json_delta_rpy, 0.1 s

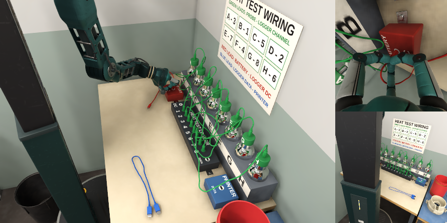R 510 146 68, 70 8 -71, -43 84 -33, 0, tips 0 -10 138, 4 3 135, -9 5 139. Base. Camera -55 -745 797, 39 65 -65, 86 -51 1

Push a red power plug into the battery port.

{"arm": {"grip": 0.02, "thumb": {"thumb_x": 0.0, "thumb_y": -10.0, "thumb_z": 7.1}, "index": {"index_x": 10.5, "index_y": 6.0, "index_z": 9.6}, "middle": {"middle_x": -10.5, "middle_y": 6.5, "middle_z": 10.7}}}
